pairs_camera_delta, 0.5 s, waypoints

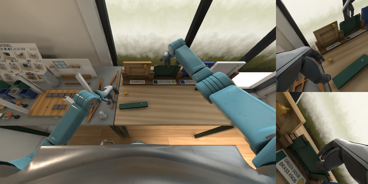R 230 -210 708, 27 55 79, -12 -80 59, 15, tips 15 32 125, 24 61 125, 7 61 125. L -144 34 604, 34 47 81, 0 86 -50, 48, tips 15 -15 124, 24 -79 125, 6 -78 125. Base. Head 0 56. Camera 631, 0 -56 -83

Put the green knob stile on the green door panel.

R: position x=+40 y=+33 z=-82 rotation rx=+3.9 ry=-9.0 rz=-0.9 grip=-1 thumb thumb_x=+0 thumb_y=+1 thumb_z=+0 middle middle_x=+0 middle_y=+0 middle_z=+0 | L: position x=+57 y=+38 z=+27 rotation rx=-3.1 ry=+1.1 rz=-7.5 grip=+1 thumb thumb_x=+1 thumb_y=-1 thumb_z=+0 index index_x=+0 index_y=-1 index_z=+0 middle middle_x=+0 middle_y=+0 middle_z=+0 | base forward=+0 left=+0 turn_left=+0.0
